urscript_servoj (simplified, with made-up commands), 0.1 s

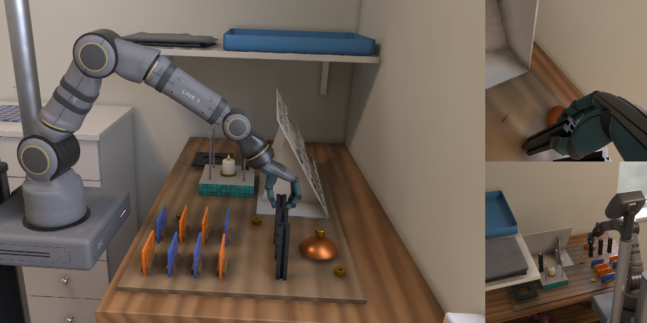R joints 6 24 9 99 -8 20 6, 583 23 913, 0 0 -100, 100 3 0, 17, tips 13 24 104, 20 55 105, 5 55 105. Torso joints 494. Base. Camera 544 -898 1344, -5 94 -34, 100 7 3
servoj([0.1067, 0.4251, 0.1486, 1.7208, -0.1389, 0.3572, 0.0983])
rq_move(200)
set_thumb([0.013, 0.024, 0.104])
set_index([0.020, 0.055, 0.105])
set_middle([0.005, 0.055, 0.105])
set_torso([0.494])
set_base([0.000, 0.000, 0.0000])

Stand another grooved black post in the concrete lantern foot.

servoj([0.1080, 0.4243, 0.1499, 1.7162, -0.1378, 0.3624, 0.0967])
rq_move(250)
set_thumb([0.015, 0.040, 0.099])
set_index([0.018, 0.046, 0.102])
set_middle([0.005, 0.047, 0.102])
